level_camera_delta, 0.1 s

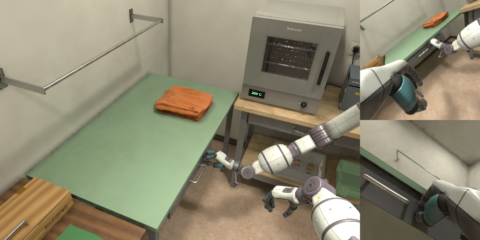R 163 1217 1336, -81 45 38, -41 -89 19, 0, tips 20 47 153, 30 61 153, 6 63 153. L 437 1053 850, -1 100 1, 79 1 -62, 41, tips 21 -27 153, 30 -88 154, 6 -88 154. Base. Camera 1938, 1 57 82, 100 -1 0

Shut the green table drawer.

R507501497500500500580t501453502i502553504m499553504 L499500500500500500518t500510500i500489500m500489500 B500500500
